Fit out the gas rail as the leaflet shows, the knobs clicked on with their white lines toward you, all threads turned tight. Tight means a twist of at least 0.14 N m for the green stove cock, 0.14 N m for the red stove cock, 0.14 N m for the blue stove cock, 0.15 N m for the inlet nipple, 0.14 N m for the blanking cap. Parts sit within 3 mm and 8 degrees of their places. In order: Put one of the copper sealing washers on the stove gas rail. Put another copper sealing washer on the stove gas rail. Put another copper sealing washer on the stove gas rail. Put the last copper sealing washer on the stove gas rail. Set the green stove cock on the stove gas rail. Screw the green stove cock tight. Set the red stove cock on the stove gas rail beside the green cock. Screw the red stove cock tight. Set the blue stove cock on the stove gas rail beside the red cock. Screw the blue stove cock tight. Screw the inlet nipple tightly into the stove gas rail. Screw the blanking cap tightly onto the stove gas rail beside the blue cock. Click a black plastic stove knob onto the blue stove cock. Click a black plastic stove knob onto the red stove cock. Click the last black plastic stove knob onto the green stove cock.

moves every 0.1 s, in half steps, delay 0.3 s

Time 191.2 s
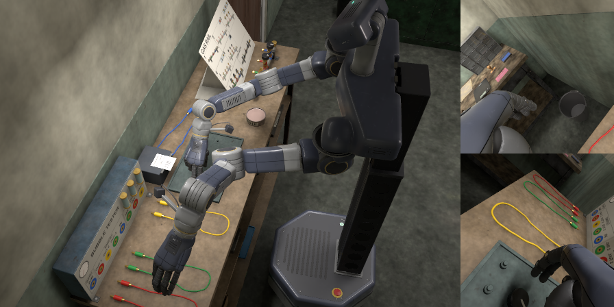C551 R462841506500600500471500404047t515516624i523578626m506578625r490540566l478539560e527798579 L454773377500600501558499581096t515512623i521394624m504394625r487393622l472396602e491766456

R503520501
R504540500498500501500
R505546501
R504540502t500505500i500496500m500496500
R503524501t500506500i500495500m500495500
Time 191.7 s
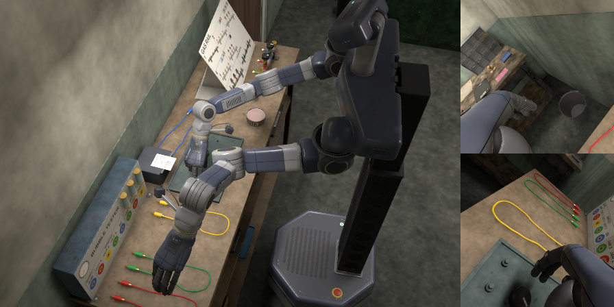C551 R462844506500600500470500404047t515516624i523578626m506578625r490540566l478539560e527799579 L454773377500600501558499581096t515512623i521394624m504394625r487393622l472396602e491766456

Ri500495500m500495500
Rt500504500i500495500m500495500
Rt500503500i500495500m500495500
Rt500503500i500495500m500495500
Rt500504500i500494500m500495500
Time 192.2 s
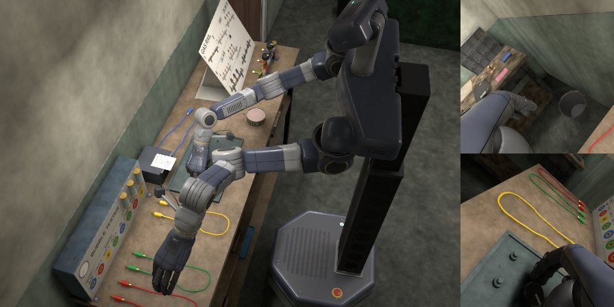C551 R462851505500600500471500404035t515521624i523572626m506572625r490540566l478539560e529802577 L454773377500600501558499581096t515512623i521394624m504394625r487393622l472396602e491766456

Rt500504500i500494500m500495500
Rt500507499i500496499m500497499
Rt502523493i499490496m500491495r500501498l501500498
Rt504537485i498483493m499484492r500500497
Rt505540482i497481493m499482492l501500497
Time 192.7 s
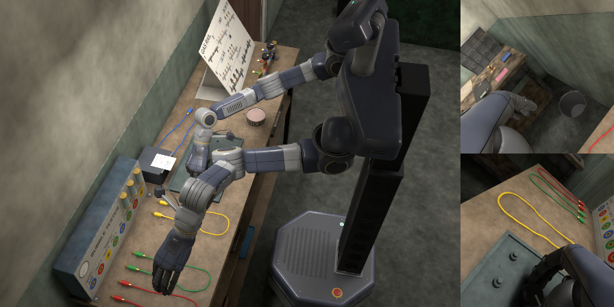C551 R462851505500600500470500404028t515523625i524566626m506567626r490540566l478539560e529802577 L454773378500600501558499581096t515512623i521394624m504394625r487393622l472396602e491766456

Rt505540483i496479493m499480492r500500497
R501484502r500500497l501500497
R503466505500502500500t504538483i497478492r500500497
R510448520500508500500t504539482r500500497l500500498
R520436537500514500500r500500497l500500498e512492542
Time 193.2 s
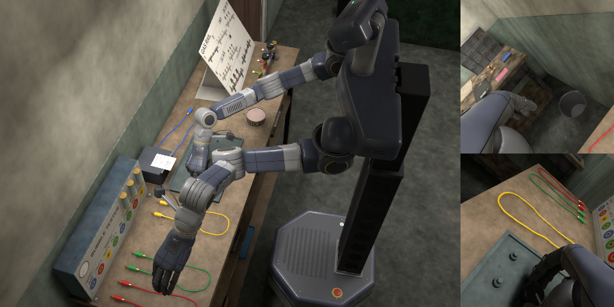C551 R462851505500600500470500404025t515526624i523566625m505566625r490540562l479539556e529802577 L454773378500600501558499581096t515512623i521394624m504394625r487393622l472396602e491766456

R531436563500524500500e529502559
R541444585500536500500r499501498l500501498e548516567
R547454596499544498500
R547460600499550498500
R547466600502554499500r500502499l500501499
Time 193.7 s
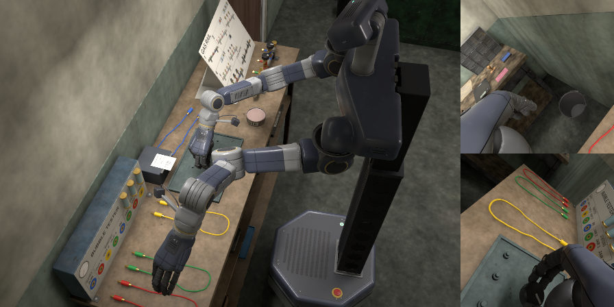C551 R467836516499600500456500410024t516526624i524566625m504566625r491540558l479539553e533802587 L454773377500600501558499581096t515512623i521394624m504394625r487393622l472396602e491766456

R548472602502558499500
R548474602501562497500e575528522
R549476604499566498500e569524514
R548480605502568499500e564524505
R548482605502568499500e556522499
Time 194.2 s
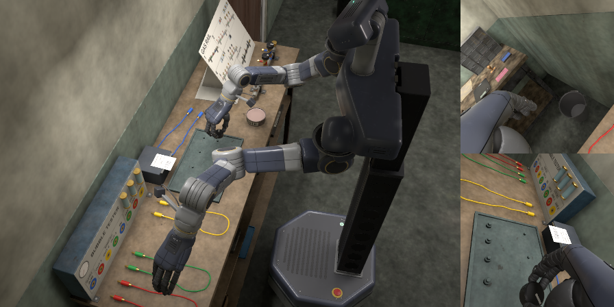C551 R480826546499600499415499448024t516526624i524566625m504566625r490542556l478541551e557812601 L454773378500600501558499581096t515512623i521394624m504394625r487393622l472396602e491766456

R549482604502568499500
R550484605501570497500
R549484606501570497500
R548486605502568499500t503539483l500501500e527506498
R548488605502566499500e523502503
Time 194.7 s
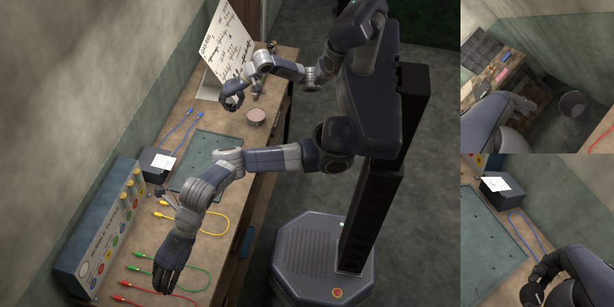C551 R492821572499600500400499504024t516526624i524566625m504566625r490542556l478541551e571817601 L454773378500600501558499581096t515512623i521394624m504394625r487393622l472396602e491766456

R549488606501566497500e518500506
R550490605501562497500e516496507
R549492606501558497500e515494509
R549492606500554500500e513494511
R549492606502550499500e514492515
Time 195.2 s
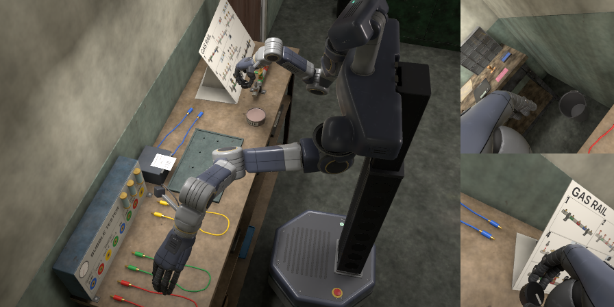C551 R504817601499600500422499563024t515526624i524566625m504566625r490542556l478542551e579820600 L454773378500600501558499581096t515512623i521394624m504394625r487393622l472396602e491766456

R549494604502544499500e515490517
R545498597500538500500e516490514
R535510572500526500500
R522522543502514499500
R509516515
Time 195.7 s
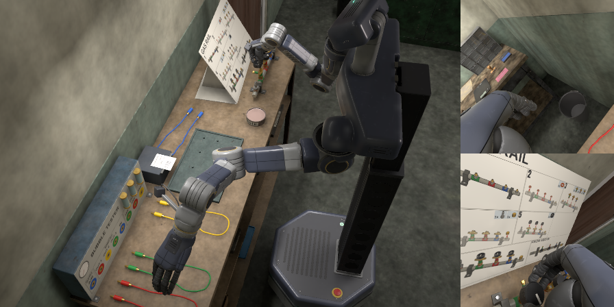C551 R517815630499600500460500592024t515526624i524566625m504566625r490542556l478542551e584818603 L454773378500600501558499581096t515512623i521394624m504394625r487393622l472396602e491766456

R504504502
hold
R502500499500500500500
hold
hold
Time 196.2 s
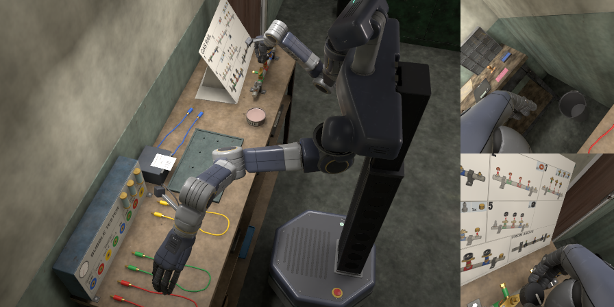C551 R521818638500600500469500595024t515526624i524566625m504566625r490542556l478542551e587819602 L454773378500600501558499581096t515512623i521394624m504394625r487393622l472396602e491766456

hold
R501500497
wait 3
R503514501501500502500
R501532502
R501538502
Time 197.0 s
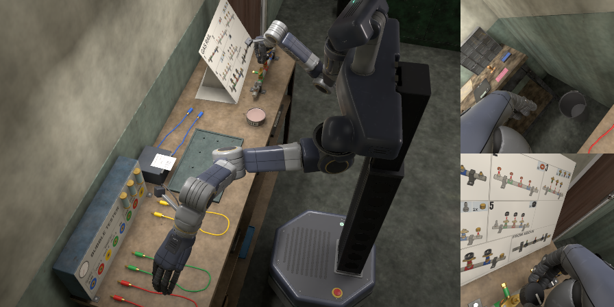C551 R521818638500600500469500595024t515526624i524566625m504566625r490542556l478542551e587819602 L454773378500600501558499581096t515512623i521394624m504394625r487393622l472396602e491766456

R502536499501500502500
R502528499
R502520499
R502510499
hold
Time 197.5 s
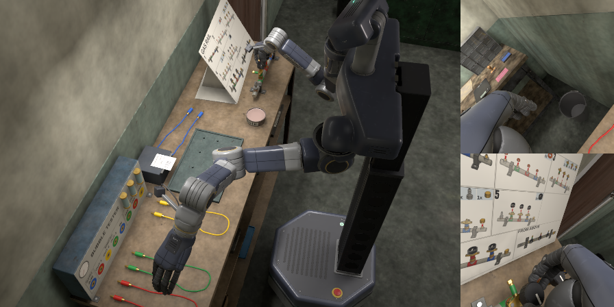C551 R520827638499600501469498595024t515526624i524566625m504566625r490542556l478542551e590823594 L454773378500600501558499581096t515512623i521394624m504394625r487393622l472396602e491766456

R503500501
Rt503539483i497477491m501480491
hold
hold
R502502499500502500500
R502504499t503530488i497484494m500485493
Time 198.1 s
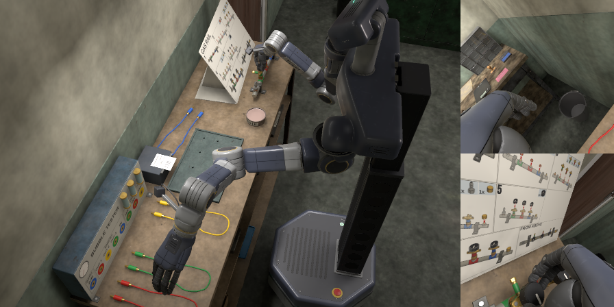C551 R520829638499600501469498595024t515526624i524566625m505566625r490542556l478542551e590824592 L454773378500600501558499581096t515512623i521394624m504394625r487393622l472396602e491766456

Rt501511497i499494498m500494498
Rt501499500i500501500m499500500
Rt501498500i500502500m499502500
Rt501497500i500503500m500503500
Rt500497500i500504500m500504500
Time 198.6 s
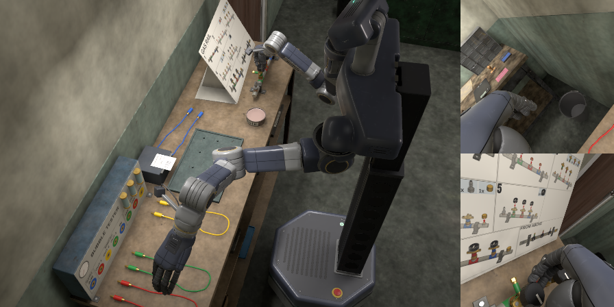C551 R520829638499600501470498595026t512525624i524565625m506567625r490542556l478542551e590824592 L454773378500600501558499581096t515512623i521394624m504394625r487393622l472396602e491766456

Rt501493500i499509500m500508500r500500503l501498502
Rt502495500i499507500m500505500r500499504l500499503
Ri499504500r500498507l501498505
R503496501t501500501l500499503
R503480501497500499500r500500503e498488527
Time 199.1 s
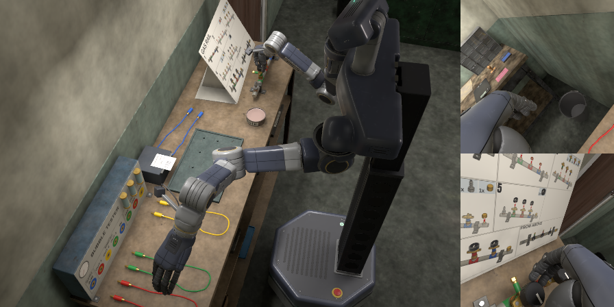C551 R520830638499600501470498595037t513520624i524572625m506573626r490542557l478541552e590824592 L454773378500600501558499581096t515512623i521394624m504394625r487393622l472396602e491766456

R503466501t500505500i500496500m501495500r500500503l500499504
R503474501t500513500i500488500m501487500
R503492501499500498500t500513500i500488500m500487500
Rt500512500i500487500m500487500
Rt500504500i500494500m500494500
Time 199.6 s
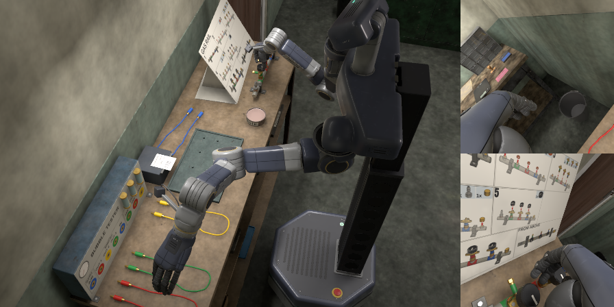C551 R521825638499600500470500595038t515520625i523573625m506573626r490541565l478539558e589822597 L454773378500600501558499581096t515512623i521394624m504394625r487393622l472396602e491766456

Rt500504500i500494500m500495500
Rt500503499i500497499m500497499
Rt502515495i499492497m499492496r500500498l501501498
R502500499t500504499i500498500m500498499r500499500l501500500
Rt501510497i499495499m500496498r500500498l500500498
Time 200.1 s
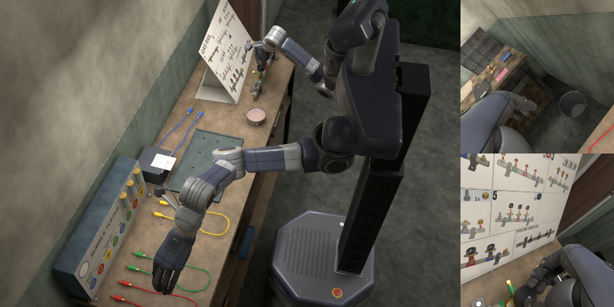C551 R521825639500600500470500595011t515533625i524559626m506558626r490540566l478539560e589821598 L454773378500600501558499581096t515512623i521394624m504394625r487393622l472396602e491766456

Rt501515494i498492497m500494497r500500497l500500497
Rt499495502i501503501m500504502r500500501l500500501
R503500501i501504501m500505502l500500502
R503510501r500500502
R502520499r500500501
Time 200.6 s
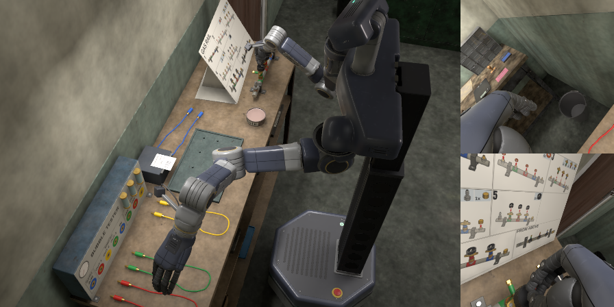C551 R521825638500600500470500595000t516544622i523553624m506552623r490540564l479539557e589822597 L454773378500600501558499581096t515512623i521394624m504394625r487393622l472396602e491766456

R502522499
R502528499
R502532499
R503538501m500500501
Rt501498501
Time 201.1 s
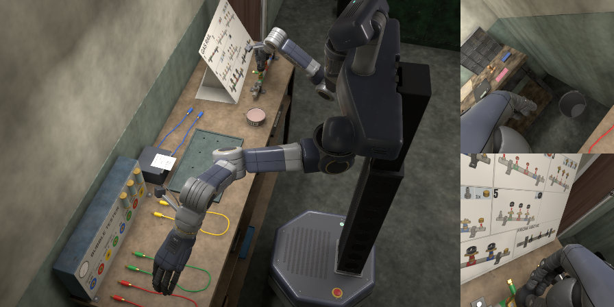C551 R521826638499600501470499595004t515538624i524556625m506557625r490540566l478539559e590823595 L455773377500600501558499581096t515512623i521394624m504394625r487393622l472396602e491766456

hold
R501528502
R500516500t501497501
R502502499i500501501
R502490499m500501501
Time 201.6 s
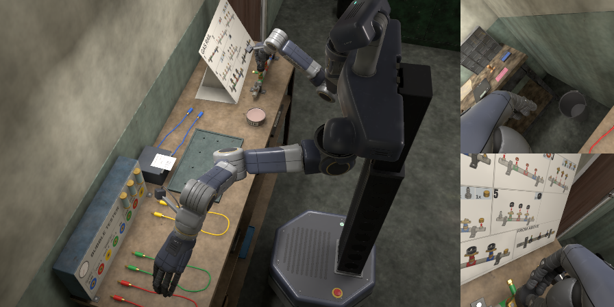C551 R521826638498600502470498595003t515538624i524557625m506557625r490540566l478539559e589823595 L455773377500600501558499581096t515512623i521394624m504394625r487393622l472396602e491766456

R503488498
Rt499500500
R503496498t499501500i500499500
hold
R501498502i500499499m500500499
